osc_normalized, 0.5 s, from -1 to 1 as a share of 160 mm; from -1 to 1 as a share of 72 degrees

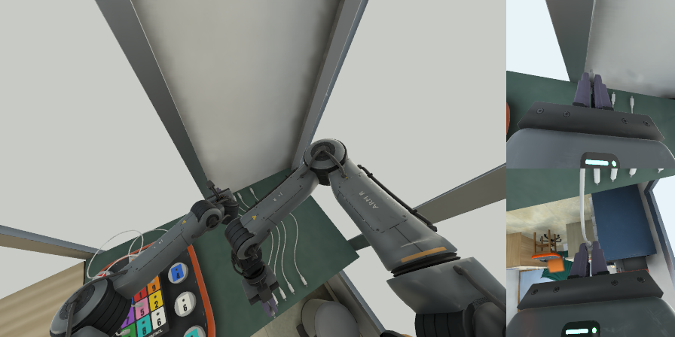R 152 -56 999, -72 -1 -69, 1 -100 0, 10. L 603 -50 997, 77 2 -64, 2 -100 0, 10. Base. Camera 224 -33 1670, 51 -27 -82, -46 -89 0

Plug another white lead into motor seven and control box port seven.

[0.000, 0.000, 0.000, 0.000, 0.000, 0.000, 1.00, 0.000, 0.000, 0.000, 0.000, 0.000, 0.000, 1.00, -0.106, 0.105, 0.000]
